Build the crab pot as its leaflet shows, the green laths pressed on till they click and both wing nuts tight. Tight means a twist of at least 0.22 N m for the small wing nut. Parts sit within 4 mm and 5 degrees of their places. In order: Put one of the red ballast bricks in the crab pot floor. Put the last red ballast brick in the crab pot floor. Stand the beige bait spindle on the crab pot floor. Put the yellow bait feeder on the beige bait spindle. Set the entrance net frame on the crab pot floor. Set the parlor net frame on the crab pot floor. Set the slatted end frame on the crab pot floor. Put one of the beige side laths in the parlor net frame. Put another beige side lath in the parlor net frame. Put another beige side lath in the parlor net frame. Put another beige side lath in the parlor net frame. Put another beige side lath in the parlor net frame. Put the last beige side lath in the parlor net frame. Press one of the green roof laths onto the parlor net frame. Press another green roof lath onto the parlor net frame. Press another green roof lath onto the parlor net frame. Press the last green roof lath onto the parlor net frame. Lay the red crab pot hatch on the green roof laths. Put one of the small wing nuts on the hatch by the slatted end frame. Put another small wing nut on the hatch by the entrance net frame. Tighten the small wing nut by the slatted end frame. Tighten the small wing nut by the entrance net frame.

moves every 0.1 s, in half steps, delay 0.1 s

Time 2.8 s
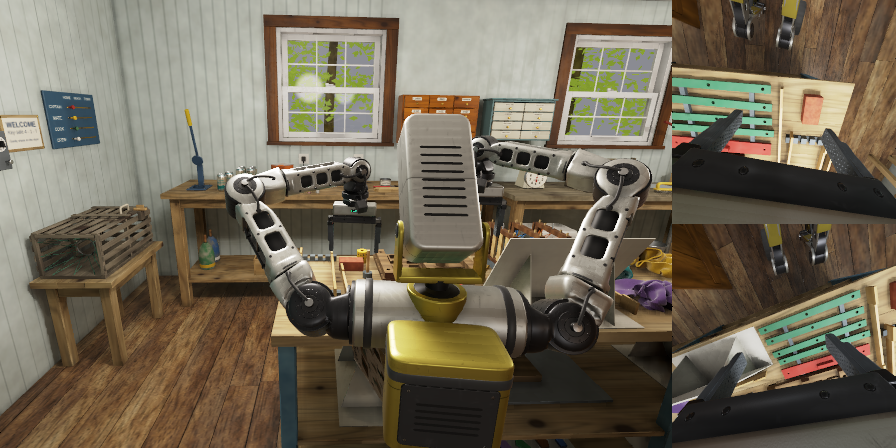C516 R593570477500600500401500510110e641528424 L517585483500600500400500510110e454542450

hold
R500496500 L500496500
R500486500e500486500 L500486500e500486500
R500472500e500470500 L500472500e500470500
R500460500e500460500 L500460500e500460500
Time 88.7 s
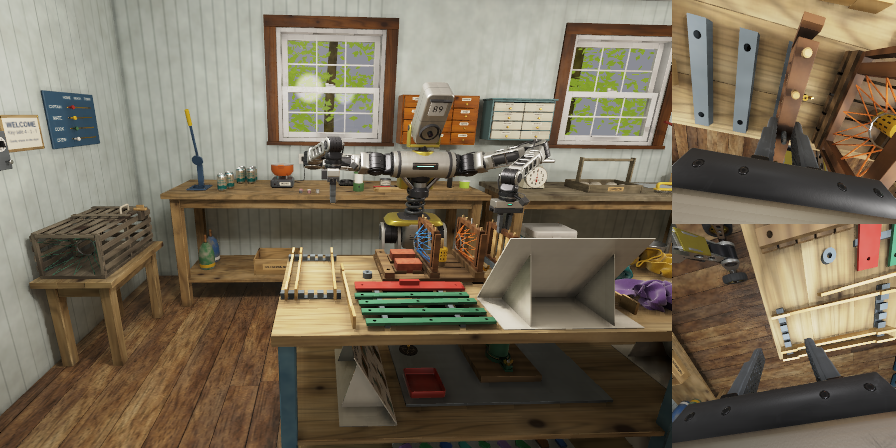C516 R501579607500600500504500400056e478545672 L668604592500600501400500495019e716529641

L497446497
L491430495500498500500
L480410490500494500500e480460501
L469392483500490500500e469450496
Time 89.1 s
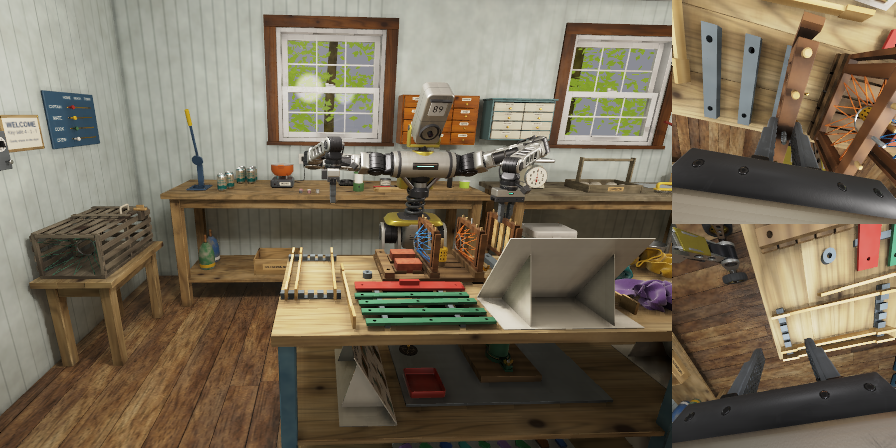C516 R501579607499600500504500400056e478545672 L666588590500600501400500493019e715523643

L459384477500488500500e457448488
L452384473499486499500
L448388471499484499500
L446390470500484500500
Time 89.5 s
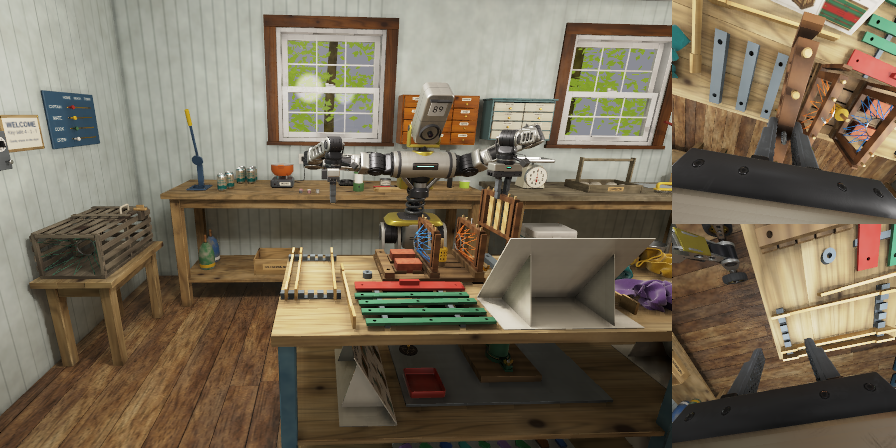C516 R501578607499600500504500400056e478545672 L658566586500600501401500484019e707515640

L448402471499484501500
L453422474497486500500
L466452480499490499500
L477476487500492500500
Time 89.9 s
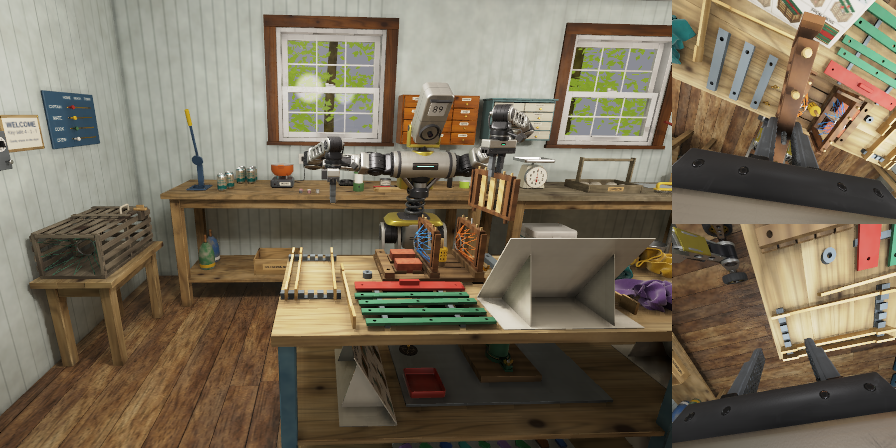C516 R501579607499600500504500400056e478545672 L647547580500600501404500473019e692507636

L490492493
hold
L500500500
hold
B500500499
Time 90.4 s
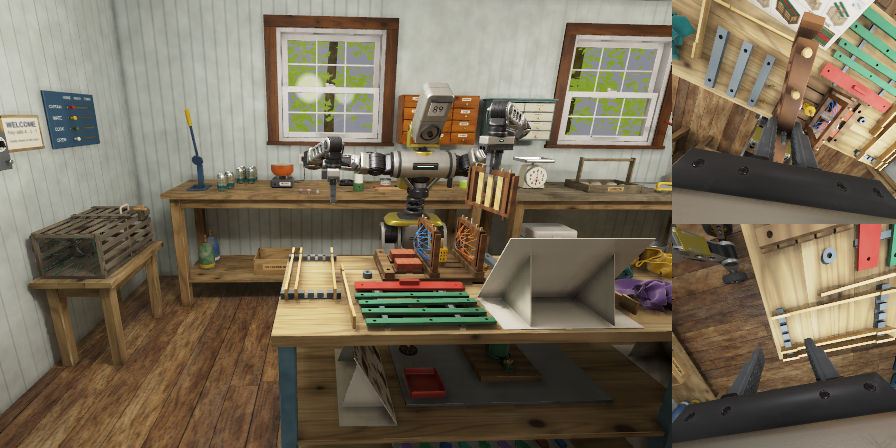C516 R501578607499600500504500400056e478545672 L645545579500600501404500470019e687506634

B500500492
B500500479
R499500501 B500500464
R496500502 B500500451
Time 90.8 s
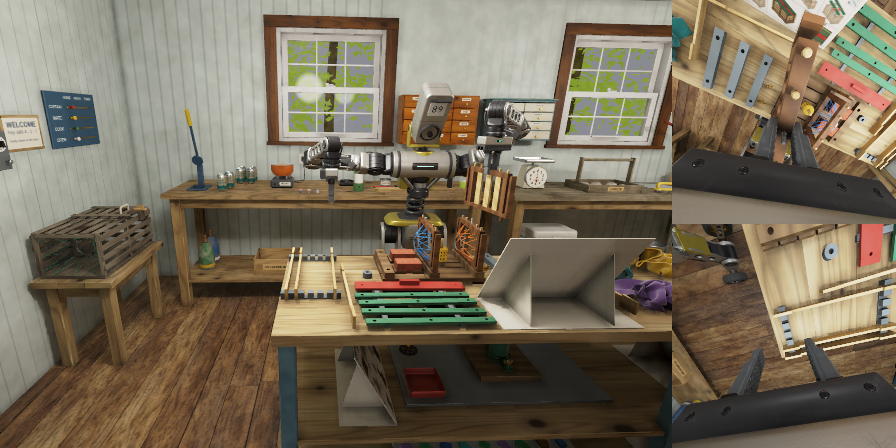C516 R499578610499600500502500400056e477545675 L641545577500600501404500473019e685506632

L497498500 B500500441
R499500501 L497498500 B500500434
B500500430
R500500503500502500500 B500500430
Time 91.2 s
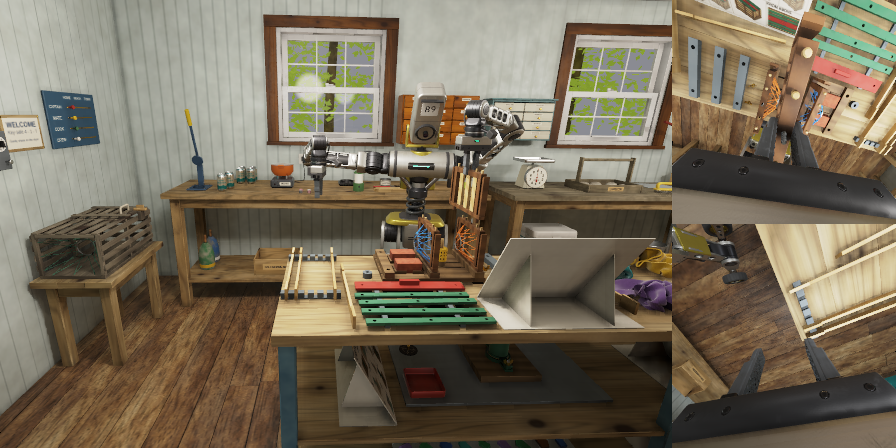C516 R484578630499600500484500401056e475545698 L619545573500600501400500490019e672506619

B500500432
R500500500 B500500438
B500500448
B500500460
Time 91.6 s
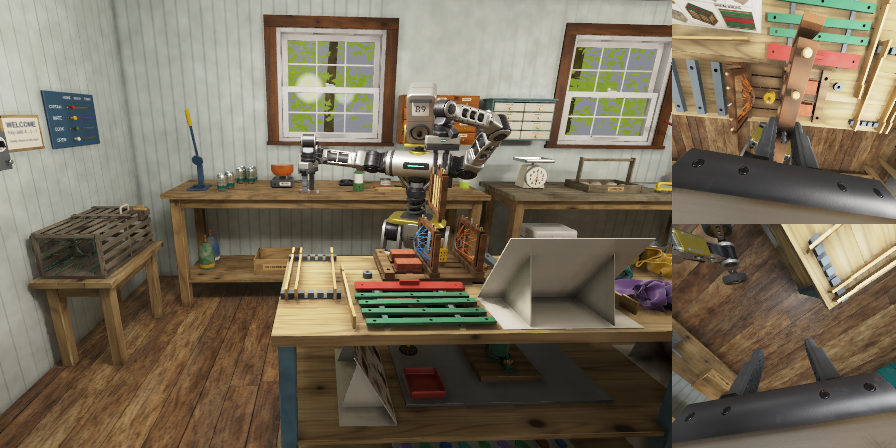C516 R473578657500600500463500407056e478545726 L593545573500600501401500511019e654506607

R501500499 L503498500 B500500473
B500500487
R503500497500498500500 L503498500
hold
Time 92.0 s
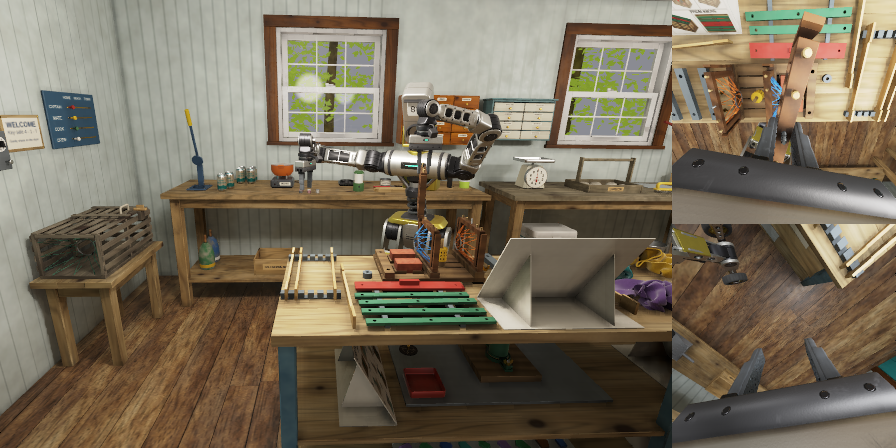C516 R470579669500600500455500411056e481545737 L582545575500600501402500520019e646506603

hold
L500498500
hold
hold
L489502503500498500500
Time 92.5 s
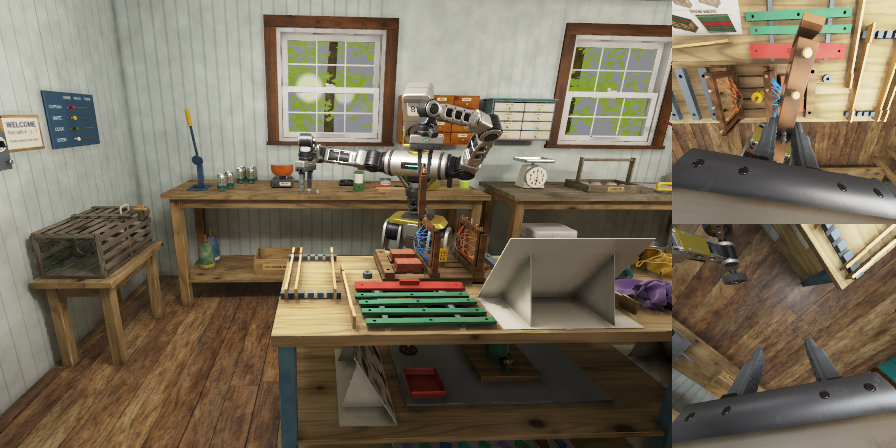C516 R470579669500600500456500410056e481545737 L582545575500600501402500520019e646506603

L475510507500494500500
L460532512500490500500
L450556514500488500500
L441576517500486500500
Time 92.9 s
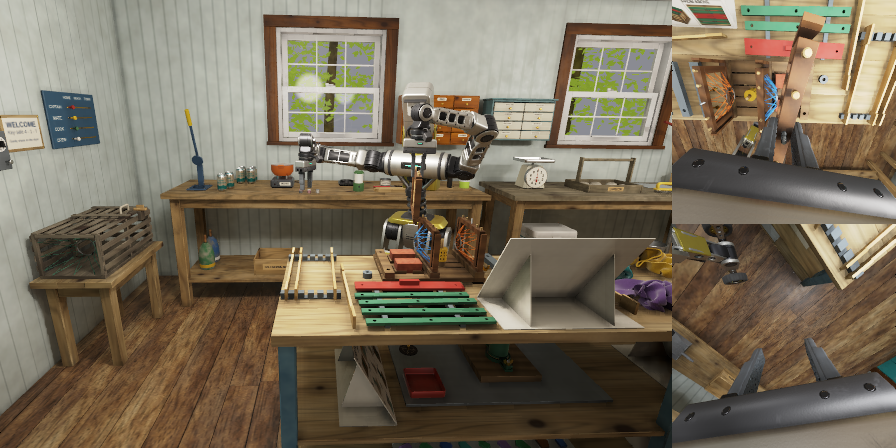C516 R470579669500600500456500410056e481545737 L574552577500600501401500513019e641508602

L434588519500484500500
L434594519500484500500
L439596517500486500500
L447592514499488501500
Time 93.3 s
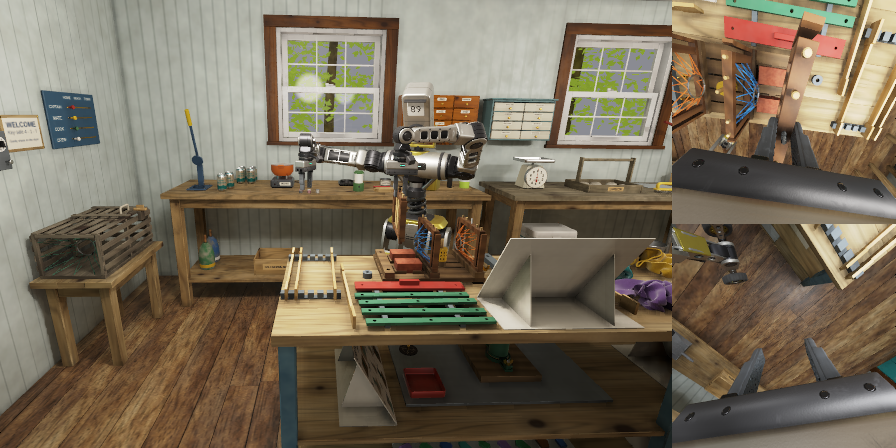C516 R470579669500600500456500410056e481545737 L560573581500600500400500501019e629515600

L455584514500490500500
L472570510500492500500
L485552505
L496534502e493510499
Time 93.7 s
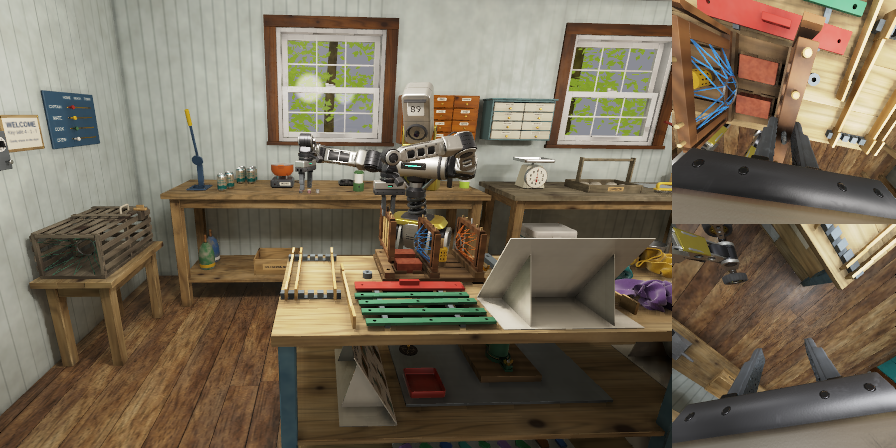C516 R470579669500600500456500410056e481545737 L553588583500600500400500496019e623522600

L500522500e496506499
Le499502499
L500500500
L500498500
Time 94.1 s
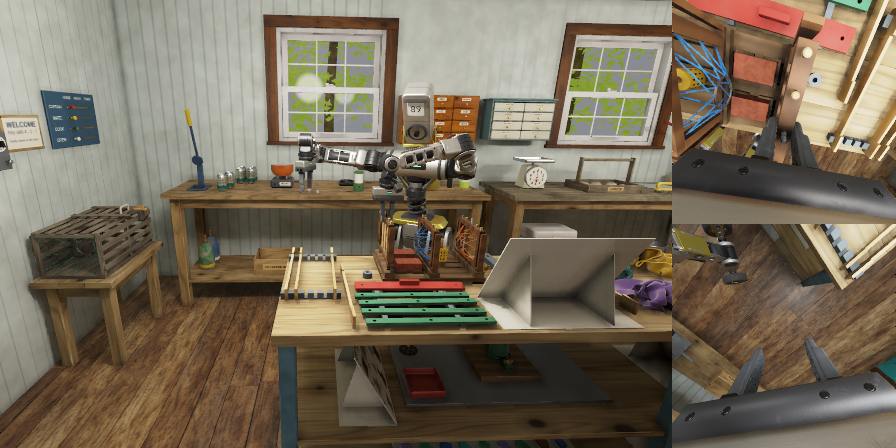C516 R470578669500600500456500410056e481545737 L553593583500600500400500496019e622523599

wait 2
L499500501
L499502501
L500504500
L501508501
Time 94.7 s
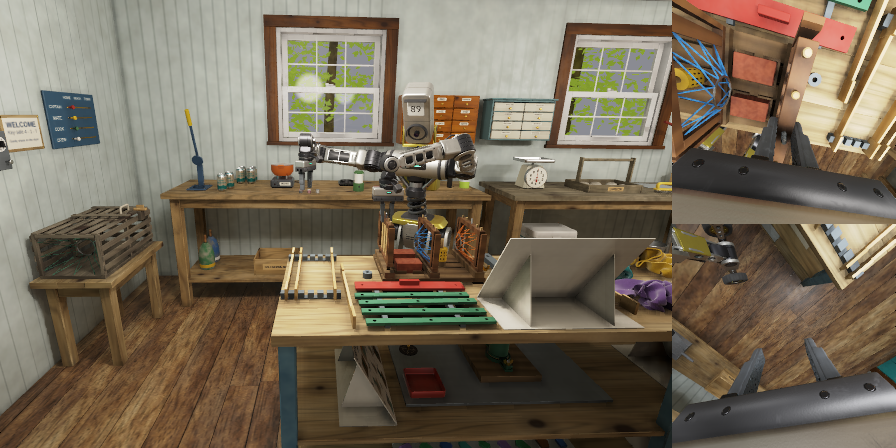C516 R470579669500600500456500410056e481545737 L553593584500600500400500496019e622524599

L501510501
L500508500
L500508500
L500508500
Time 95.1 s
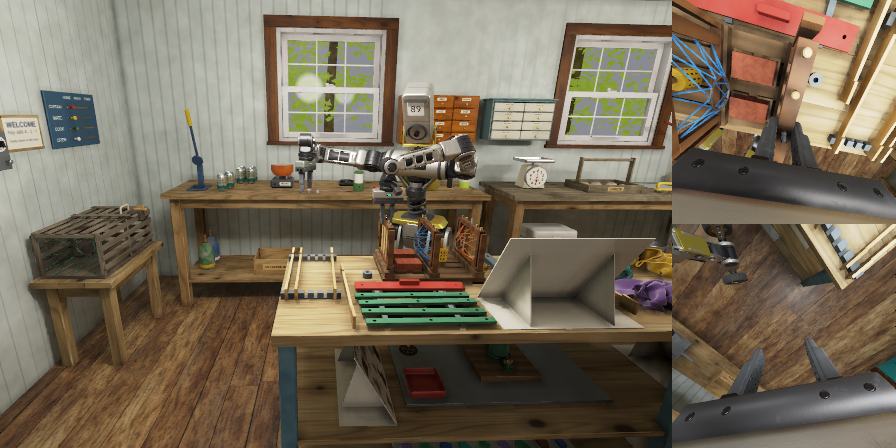C516 R470579669500600500456500410056e481545737 L553595584500600500400500496019e622525599

L500510500
L500510500
L500508500
L500508500500500500517
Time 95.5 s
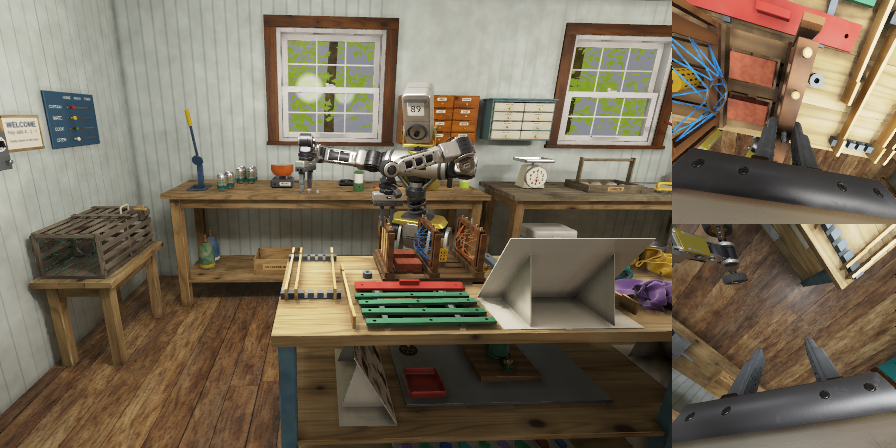C516 R470579669500600500456500410056e481545737 L553598584500600500400500496019e621526598

hold
hold
hold
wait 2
L500482500
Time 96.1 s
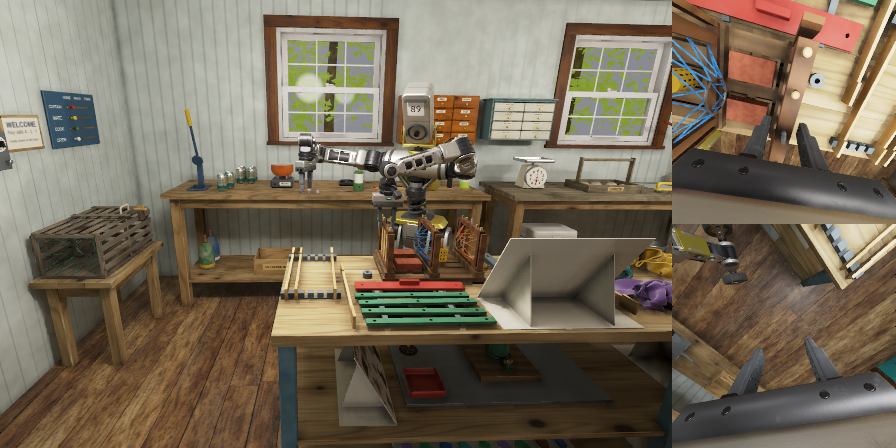C516 R470579669500600500456500410056e481545737 L553599584500600500400500496036e621526598

L501462501
L503442500
L513430498500504500500
L540434488500512500500
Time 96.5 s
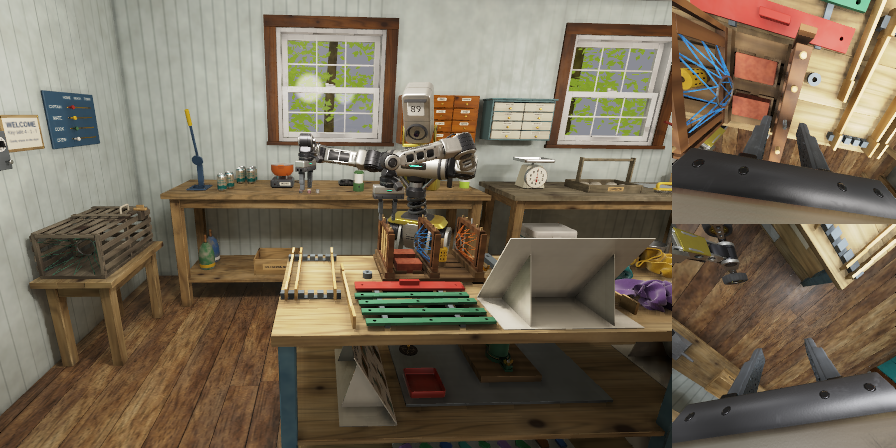C516 R470579669500600500456500410056e481545737 L554587583500600500400500497036e623521600

L570448480500520500500
L591466474500528500500
L603480472501532499510
L608492471501532499500e599496492
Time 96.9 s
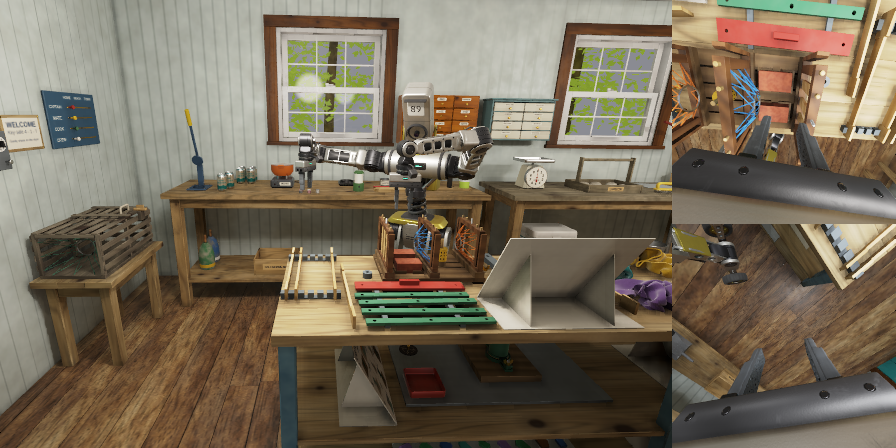C516 R470579669500600500456500410056e481545737 L570579579500600500401500514036e636517598

L608500471500532500500e599500498
L608504471500532500500
L608508471501532499500
L608512471501532499500
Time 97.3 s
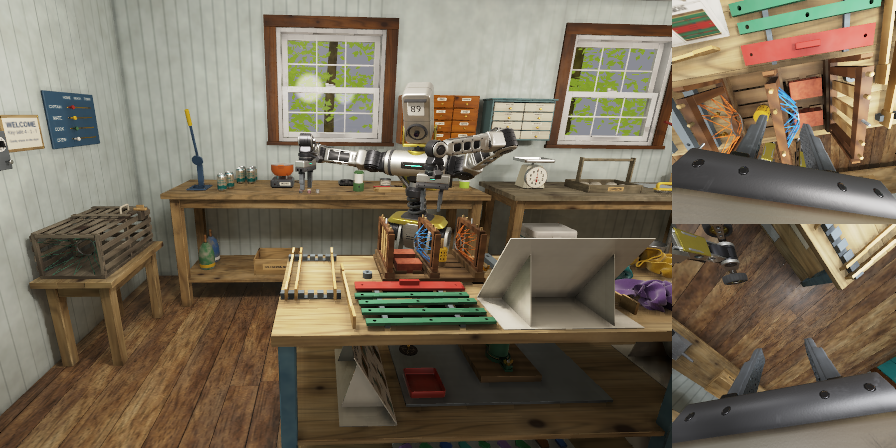C516 R470579669500600500456500410056e481545737 L593579572499600500407499537046e659518596

L608514471500532500500
L608516471499532499500
L608518471499532499500e575526525
L608520471501532499500
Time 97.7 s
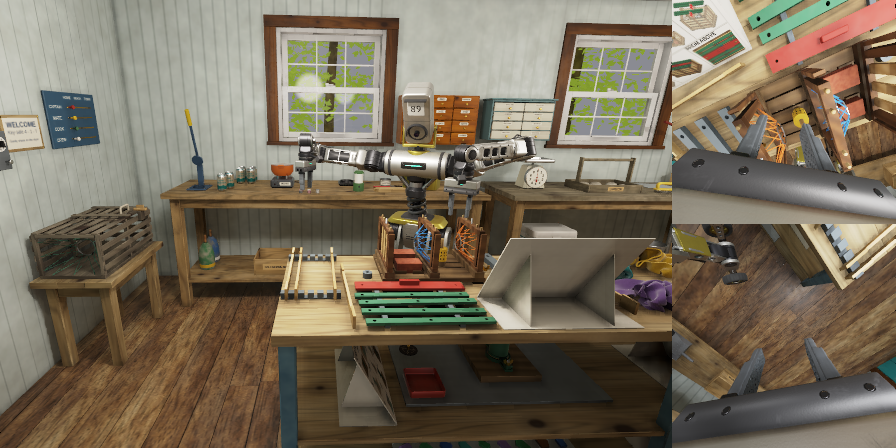C516 R470579669500600500456500410056e481545737 L617582565500600500419500559046e679524599

L605522471501532499500
L605526471500532500500
L605528471499532499500
L605528471499532499500
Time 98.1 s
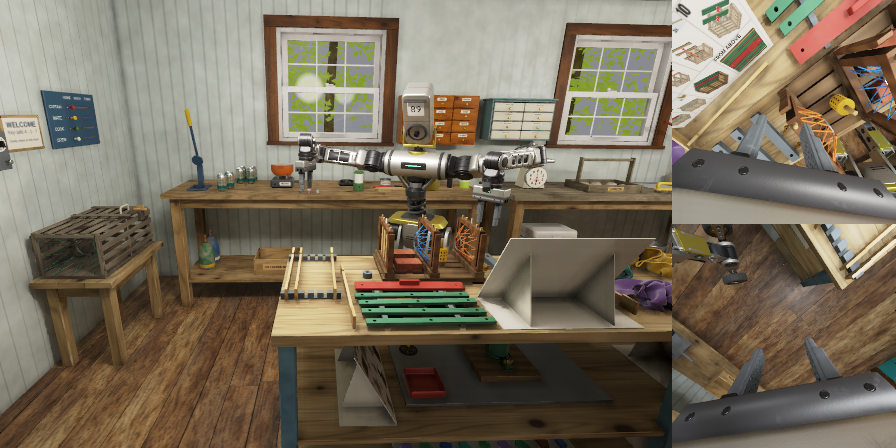C516 R470579669500600500456500410056e481545737 L641587559499600500436499577046e694532605

L605530471500532500500
L605532471500532500500
L605536471500532497500
L602538471500532497500
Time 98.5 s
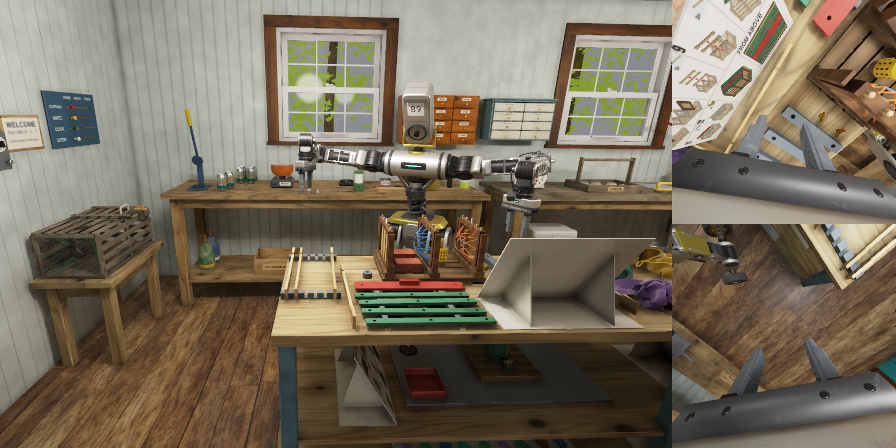C516 R470579669500600500456500410056e481545737 L664594552499600500456499590046e703540611

L601542472500530500500
L599548474500530500500
L594556474499528499500
L571562478499522499500
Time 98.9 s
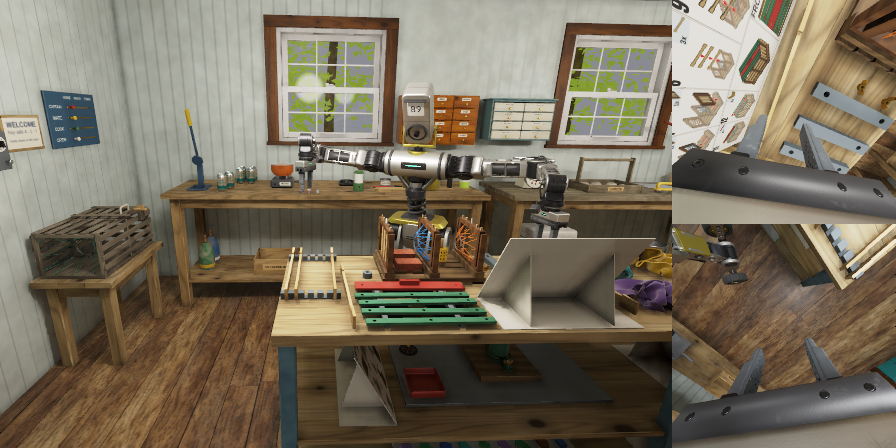C516 R470579669500600500456500410056e481545737 L686604546500600501478499598046e707545614

L547564486499516499500
L521554492
L504538498
L497520500
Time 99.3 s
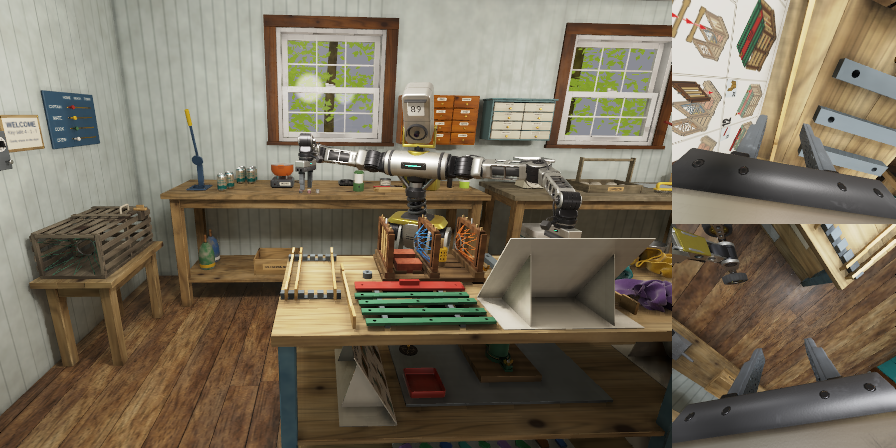C516 R470579669500600500456500410056e481545737 L695618543500600500488500599046e705548613

L500506500
hold
hold
L499516501500500500476
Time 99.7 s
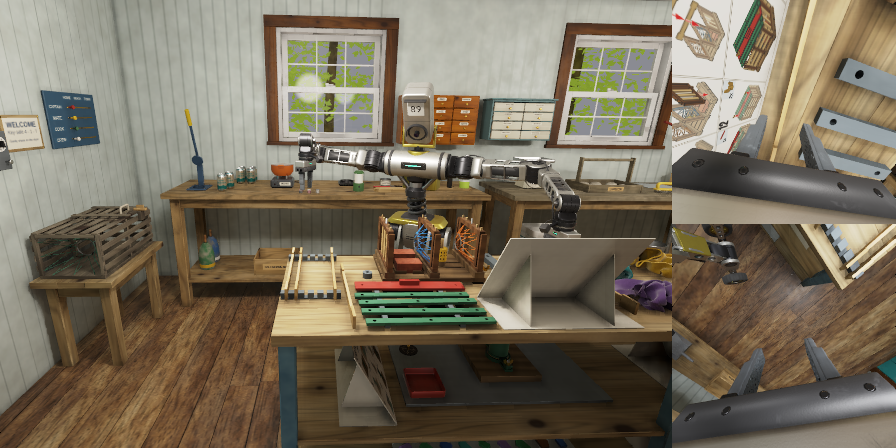C516 R470579669500600500456500410056e481545737 L695619543500600500487500599046e705548613

L499534501
L499548501
L499556501
L500552500499502501500
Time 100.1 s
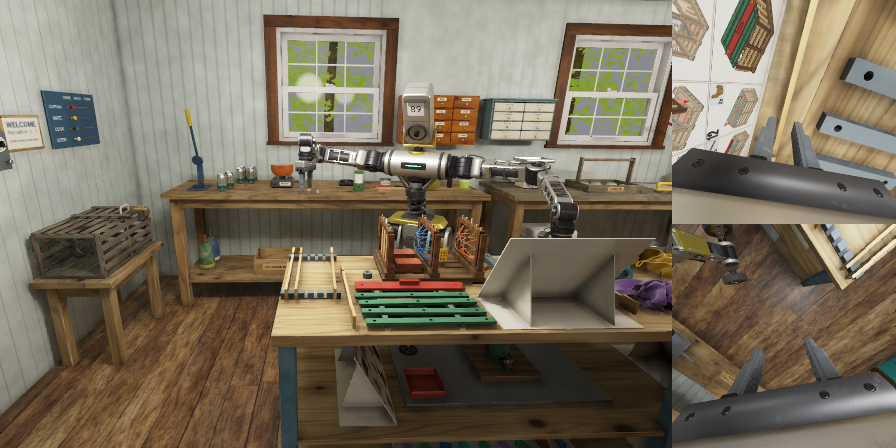C516 R470579669500600500456500410056e481545737 L695628543500600500487500599022e704550611

L501544501
L500536500500500500500
L500528500
L500514500
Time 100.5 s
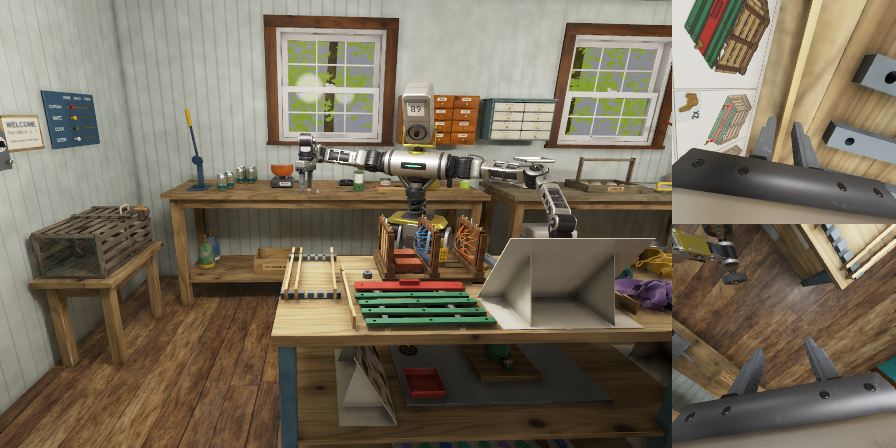C516 R470579669500600500456500410056e481545737 L695637543500600500488500599022e702552609

L500504500
hold
L500500500500500500478
hold
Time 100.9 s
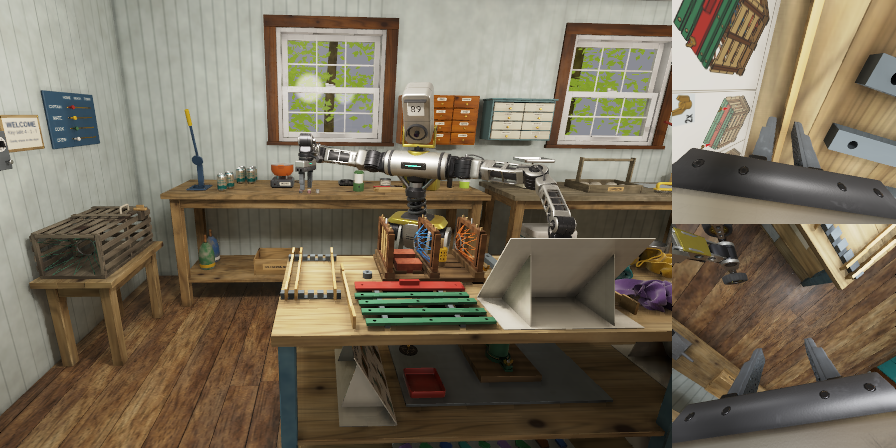C516 R470579669500600500456500410056e481545737 L695637543500600500488500599022e701552609

hold
hold
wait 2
L500482500
L500464500
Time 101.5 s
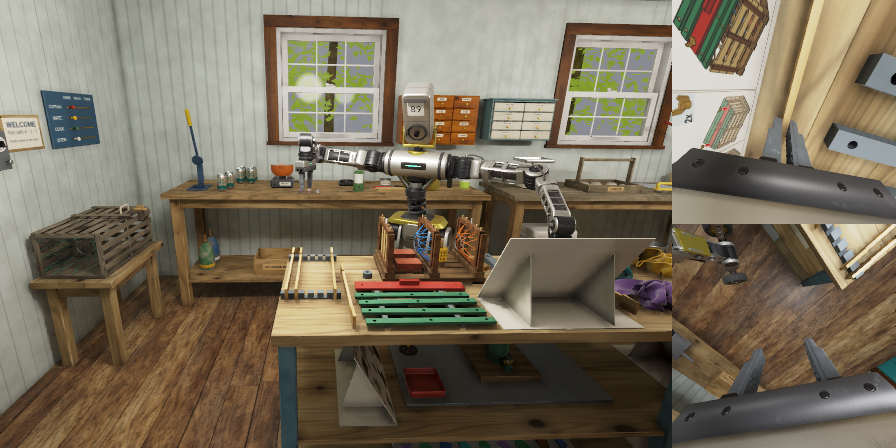C516 R470579669500600500456500410056e481545737 L695637543500600500488500599008e702552609

L497448500
L492434500
L472416504
L452402508500502500500
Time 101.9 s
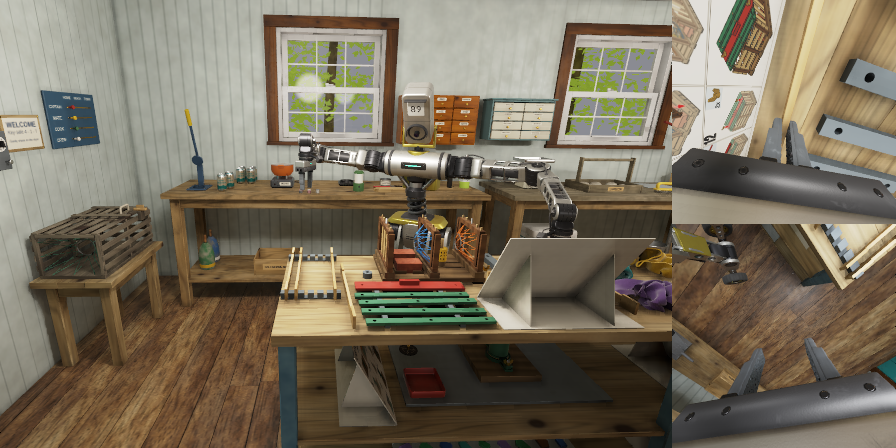C516 R470579669500600500456500410056e481545737 L693624544500600500488500599008e704550612

L430402512
L412408514501502501500
L399418516
L391428520501504501500
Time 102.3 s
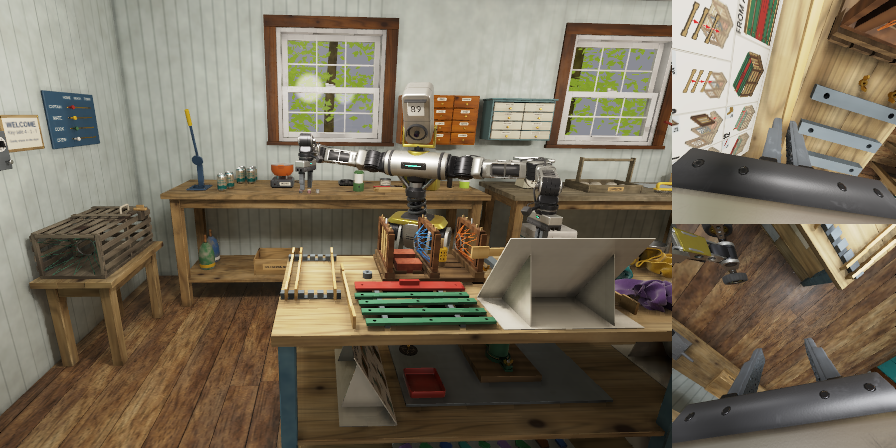C516 R470579669500600500456500410056e481545737 L677603546500600499489501599008e706546613

L385438520
L382444520500504500500
L379450520
L376456520501502501500
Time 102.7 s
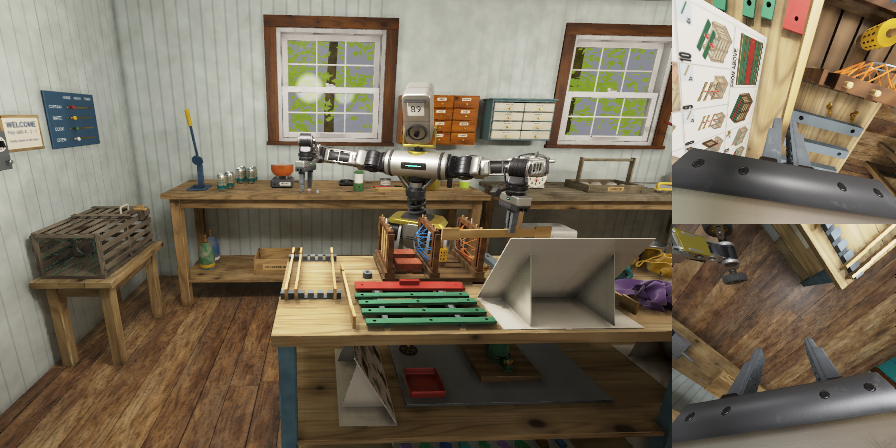C516 R470579669500600500456500410056e481545737 L648588552500600499492501600008e696539605

L375464522501504501500e433462461
L375470522
L379478520500504500500
L388490520
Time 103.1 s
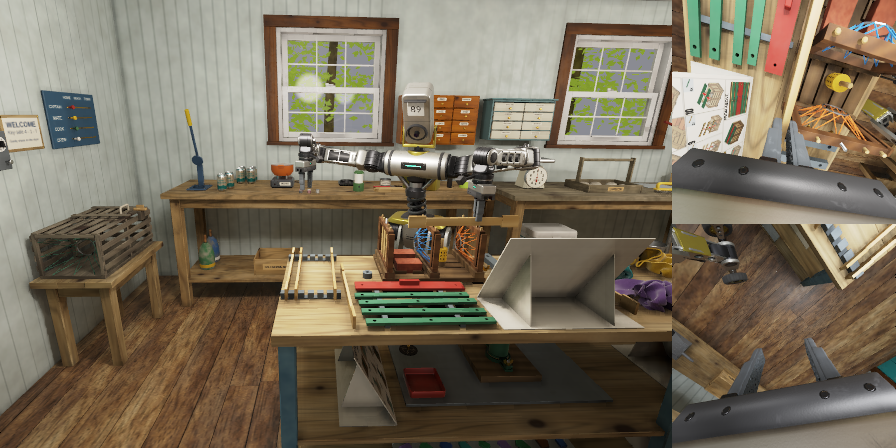C516 R470579669500600500456500410056e481545737 L624582556500600500494500600008e685533599

L414508514
L444520508
L475524504
L494522500499502501500
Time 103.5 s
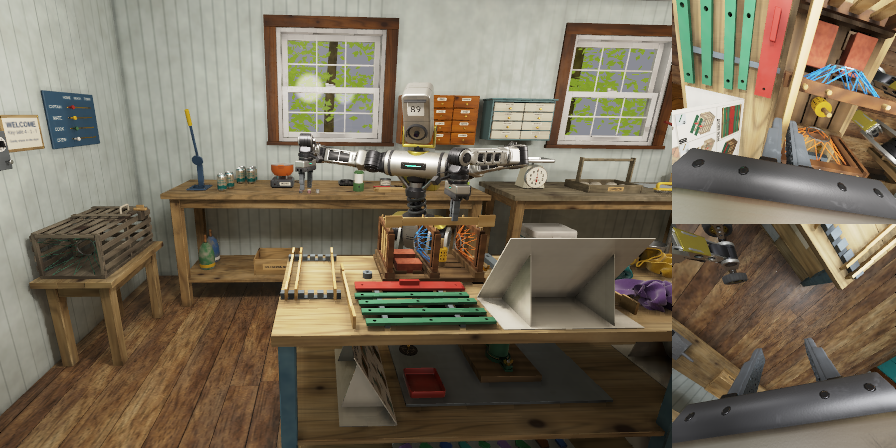C516 R470579669500600500456500410056e481545737 L607584559501600500495500600008e671531594

L500514500
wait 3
L500500500
L500502500
L499506501
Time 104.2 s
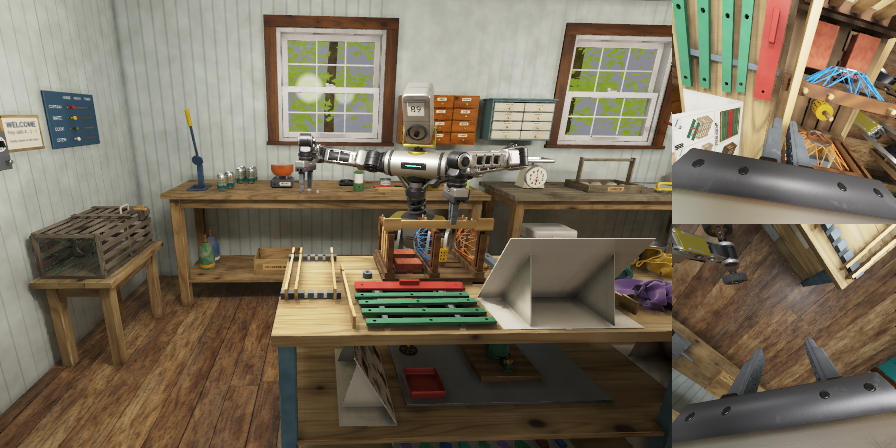C516 R470579669500600500456500410056e481545737 L607587559500600500496500600008e671533593

L500510500
L500510500
L500510500
L500510500
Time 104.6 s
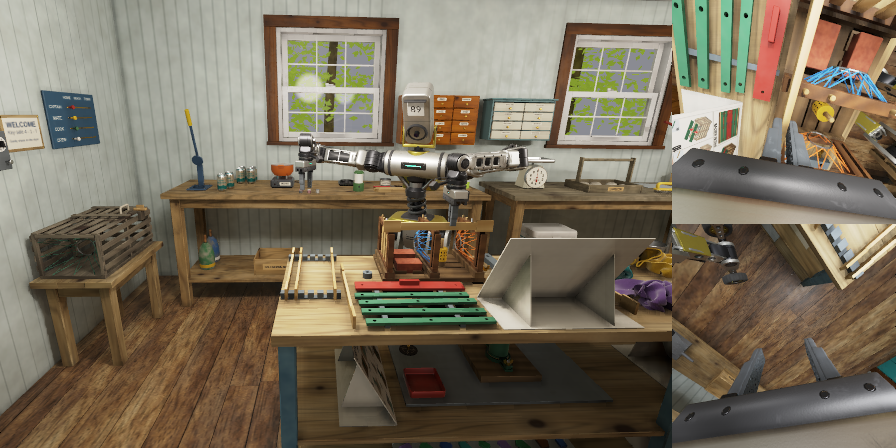C516 R470579669500600500456500410056e481545737 L607588559500600500496500600008e671533593

L500512500
L501512501
L500510503e501496501
L499508501
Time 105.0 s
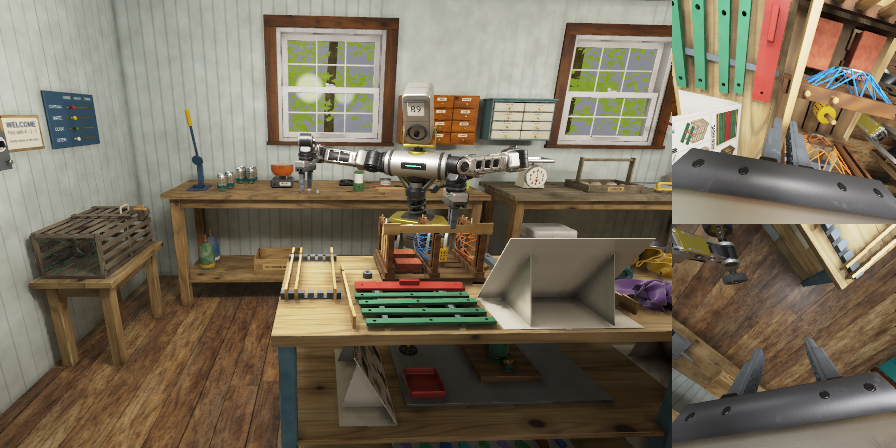C516 R470579669500600500456500410056e481545737 L607591559500600500496500600008e671534593

L499508501
L500512500
L500510500
L500504500
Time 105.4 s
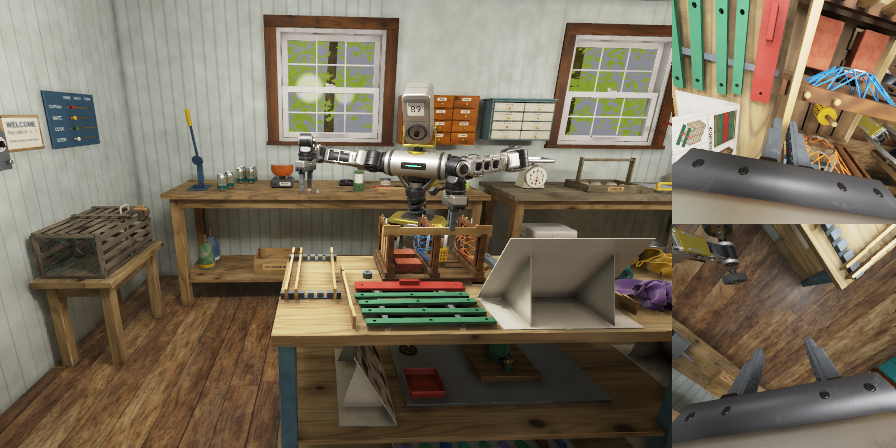C516 R470579669500600500456500410056e481545737 L607594560500600500496500600008e671534593

hold
L500500500
hold
L500502500
L500516500
L500534500
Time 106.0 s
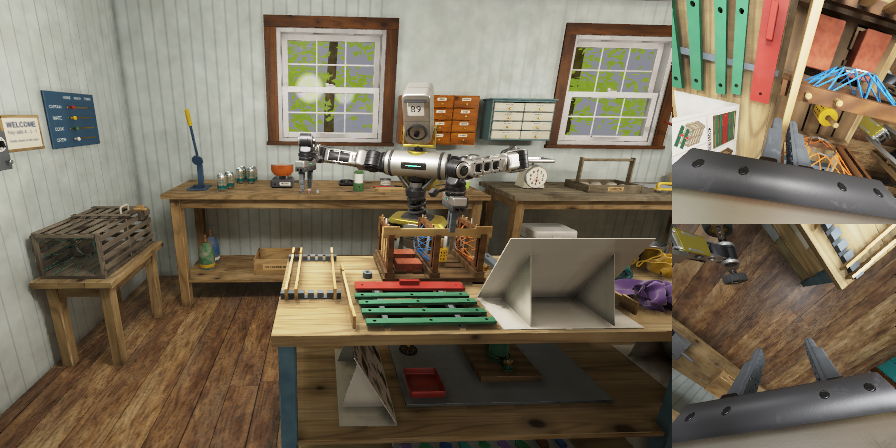C516 R470579669500600500456500410056e481545737 L607594560500600500496500600008e671535593

L500554500
L500568500
L500574500
L500574500
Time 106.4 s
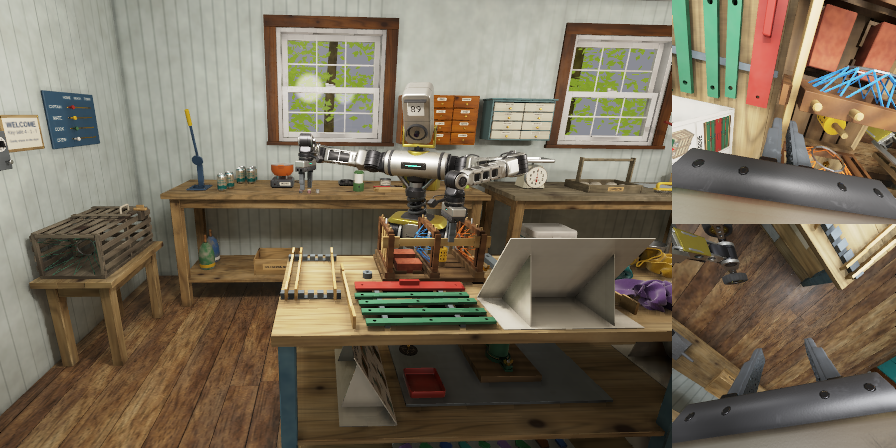C516 R470579669500600500456500410056e481545737 L607605560500600500496500600008e670539592

L500566500
L500554500
L500538500
L500522500500500500511
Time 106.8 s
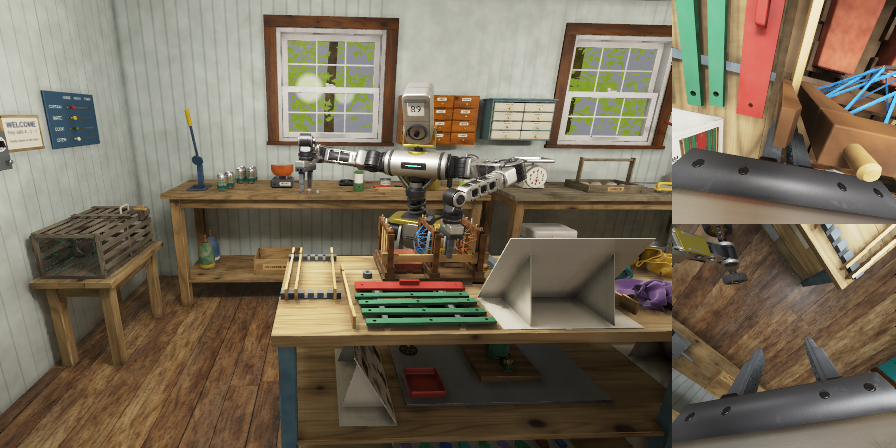C516 R470579669500600500456500410056e481545737 L607621560500600500496500600008e669546591

L500508500
hold
hold
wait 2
L501480501e501484501
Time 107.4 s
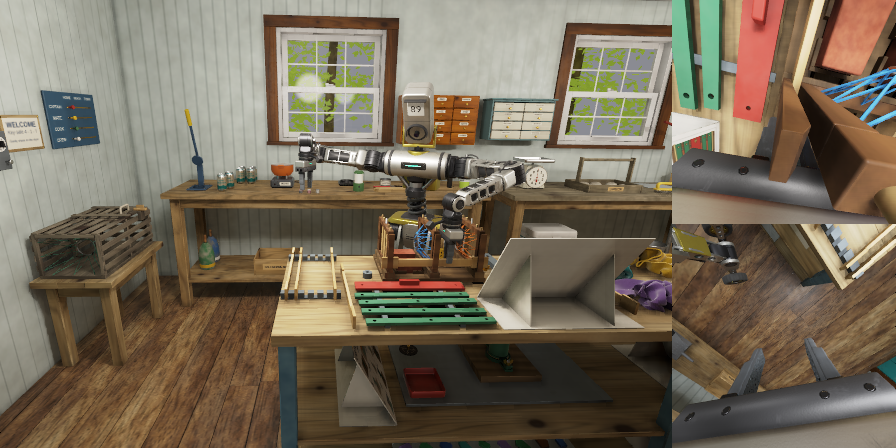C516 R470579669500600500456500410056e481545737 L607623560500600500496500600019e668547590

L504456501
L517428502
L534408507
L559398513
